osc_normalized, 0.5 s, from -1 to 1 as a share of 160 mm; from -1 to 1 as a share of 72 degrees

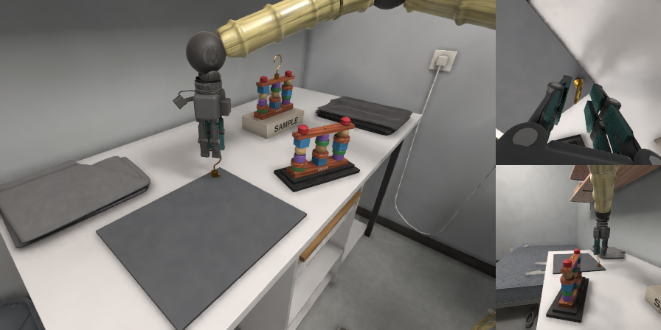R 842 -90 880, -1 0 -100, 35 -94 0, 33. Camera 457 412 1204, 41 -75 -52, -87 -49 1

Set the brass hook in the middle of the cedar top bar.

[-0.004, 0.005, -0.376, 0.000, 0.000, 0.000, 0.41]
